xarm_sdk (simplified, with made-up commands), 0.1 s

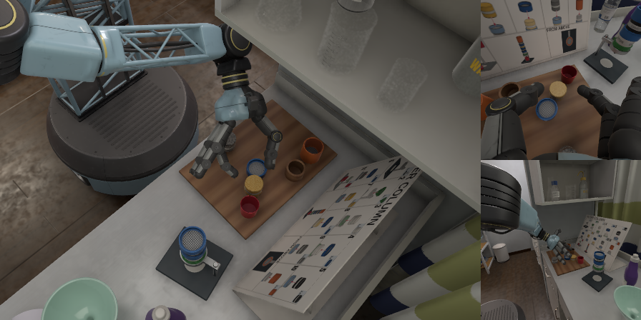R 725 -93 87, 69 -44 -58, -51 -86 5, 63, tips 0 -44 176, 30 124 157, 0 42 178, -30 125 157. Camera 968 -471 909, -28 39 -87, 74 67 6
arm.set_servo_cartesian([725.2, -92.8, 86.9, 175.5, -54.6, -26.7])
arm.set_gripper_position(352)
arm.move_thumb(0.0, -44.2, 175.6)
arm.move_index(30.3, 124.3, 157.4)
arm.move_middle(0.0, 42.2, 177.6)
arm.move_ring(-30.3, 124.7, 156.9)

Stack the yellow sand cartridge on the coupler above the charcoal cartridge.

arm.set_servo_cartesian([726.2, -87.8, 84.0, 175.7, -54.9, -27.1])
arm.set_gripper_position(356)
arm.move_index(30.3, 124.3, 157.5)
arm.move_middle(0.0, 42.2, 177.7)
arm.move_ring(-30.3, 124.7, 156.8)
